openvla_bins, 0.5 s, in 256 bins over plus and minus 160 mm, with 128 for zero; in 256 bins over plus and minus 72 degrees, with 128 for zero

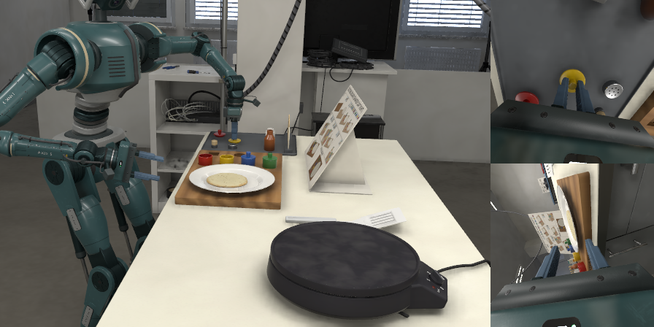R -260 15 1610, 96 21 21, -26 93 27, 50. L -42 -109 2147, -2 95 31, -8 31 -95, 15. Base. Camera 1432, 3 -95 -30

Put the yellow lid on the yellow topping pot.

128 128 128 128 128 128 116 128 117 124 128 128 128 0 128 128 128
